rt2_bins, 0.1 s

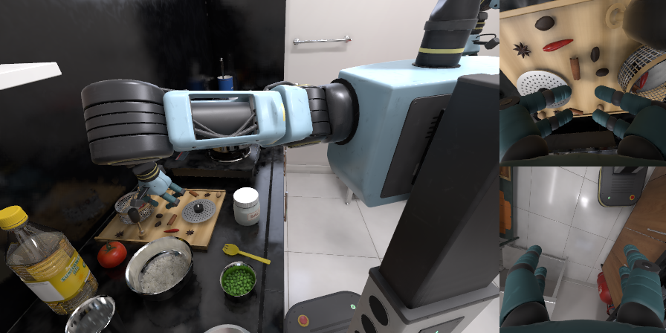R 331 -402 337, 0 0 -100, 0 100 0, 112, tips 19 -66 131, 19 66 131, -19 66 131, -19 -66 131. L 290 562 68, 21 -10 -97, 48 88 1, 26, tips 19 21 109, 19 -21 109, -19 -21 109, -19 21 109. Base. Camera -300 404 535, 83 -16 -54, -22 -97 -5

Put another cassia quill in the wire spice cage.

0 128 128 128 128 128 128 0 128 128 128 128 128 128 128 128 128 128 128 128 128 127 120 128 127 128 195 128 128 128 128 128 128 128 128 128 128 128 128 128 128 128
